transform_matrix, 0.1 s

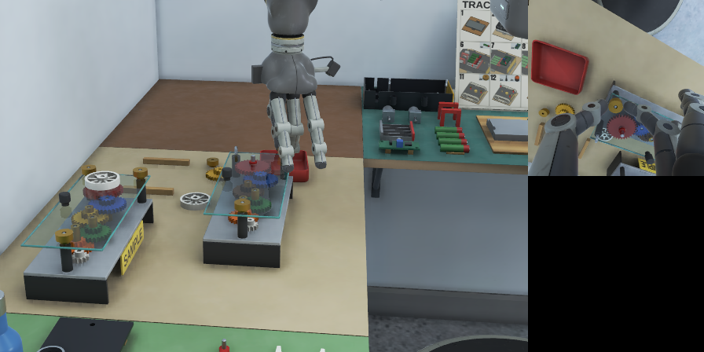R 529 85 116, 0 0 -100, -40 91 0, 26, tips 0 -26 176, 30 108 169, 0 24 178, -30 109 169. Base. Camera 400 1452 603, 11 -92 -37, -99 -13 1
matrix: -0.914 -0.405 0.004 0.529 -0.405 0.914 0.005 0.085 -0.006 0.003 -1.000 0.116; gripper: 0.026; thumb: 0.000 -0.026 0.176; index: 0.030 0.108 0.169; middle: 0.000 0.024 0.178; ring: -0.030 0.109 0.169
base: 0.000 0.000 0.000

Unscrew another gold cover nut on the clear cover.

matrix: -0.997 0.079 0.001 0.529 0.079 0.997 0.001 0.085 -0.001 0.001 -1.000 0.116; gripper: 0.029; thumb: 0.000 -0.027 0.176; index: 0.030 0.110 0.168; middle: 0.000 0.025 0.178; ring: -0.030 0.110 0.168
